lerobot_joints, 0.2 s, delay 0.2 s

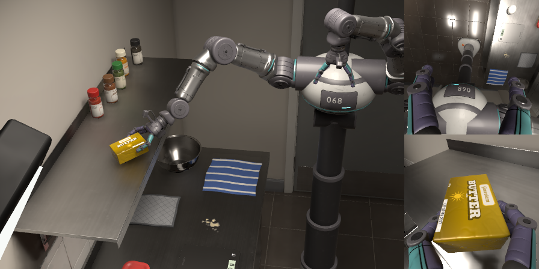R joints 151 48 -31 84 10 22 63, 354 -602 1416, 60 -69 -41, -76 -66 0, 56, tips 0 -35 96, 8 32 97, -8 33 97. L joints 149 -8 66 49 154 109 -35, 275 -29 1620, 0 0 -100, 0 -100 0, 83, tips 0 50 96, 8 -49 97, -8 -49 97. Torso joints 719. Camera 1576 -102 2353, -80 -19 -58, -19 98 -5
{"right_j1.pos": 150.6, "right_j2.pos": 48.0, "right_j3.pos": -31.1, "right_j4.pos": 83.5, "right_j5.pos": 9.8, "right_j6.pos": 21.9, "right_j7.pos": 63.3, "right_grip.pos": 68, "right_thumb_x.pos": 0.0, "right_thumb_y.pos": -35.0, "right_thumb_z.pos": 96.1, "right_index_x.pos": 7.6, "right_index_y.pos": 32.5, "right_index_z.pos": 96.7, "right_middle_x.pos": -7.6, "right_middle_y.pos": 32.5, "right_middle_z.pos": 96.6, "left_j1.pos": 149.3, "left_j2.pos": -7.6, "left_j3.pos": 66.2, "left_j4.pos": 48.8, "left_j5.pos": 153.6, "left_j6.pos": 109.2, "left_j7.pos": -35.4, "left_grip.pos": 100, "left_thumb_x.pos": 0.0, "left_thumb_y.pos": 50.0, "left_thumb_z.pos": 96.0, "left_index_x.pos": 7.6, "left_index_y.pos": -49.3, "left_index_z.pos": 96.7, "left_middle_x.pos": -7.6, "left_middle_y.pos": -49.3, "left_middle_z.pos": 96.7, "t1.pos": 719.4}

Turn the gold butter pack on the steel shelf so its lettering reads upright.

{"right_j1.pos": 162.0, "right_j2.pos": 67.7, "right_j3.pos": -21.7, "right_j4.pos": 70.9, "right_j5.pos": -15.7, "right_j6.pos": 4.4, "right_j7.pos": 54.4, "right_grip.pos": 50, "right_thumb_x.pos": 0.0, "right_thumb_y.pos": -21.6, "right_thumb_z.pos": 95.9, "right_index_x.pos": 7.6, "right_index_y.pos": 20.0, "right_index_z.pos": 95.8, "right_middle_x.pos": -7.6, "right_middle_y.pos": 19.0, "right_middle_z.pos": 95.6, "left_j1.pos": 149.4, "left_j2.pos": -7.5, "left_j3.pos": 66.2, "left_j4.pos": 48.9, "left_j5.pos": 153.6, "left_j6.pos": 109.1, "left_j7.pos": -35.4, "left_grip.pos": 100, "left_thumb_x.pos": 0.0, "left_thumb_y.pos": 50.0, "left_thumb_z.pos": 96.0, "left_index_x.pos": 7.6, "left_index_y.pos": -49.3, "left_index_z.pos": 96.7, "left_middle_x.pos": -7.6, "left_middle_y.pos": -49.3, "left_middle_z.pos": 96.7, "t1.pos": 719.4}
